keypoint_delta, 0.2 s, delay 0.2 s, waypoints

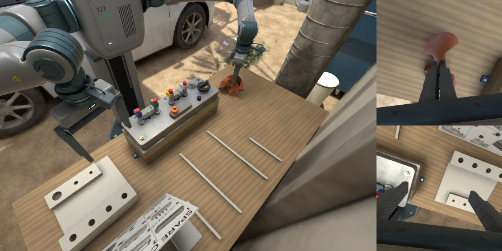R -222 427 277, 0 100 0, -57 0 -82, 128. L 259 601 780, 0 100 -1, -38 -1 -92, 3. Base. Camera 1482, 1 79 61, 100 -1 0

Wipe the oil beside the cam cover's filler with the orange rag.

R499500501502501498502501498 L420400469489500505511500499 B500500500
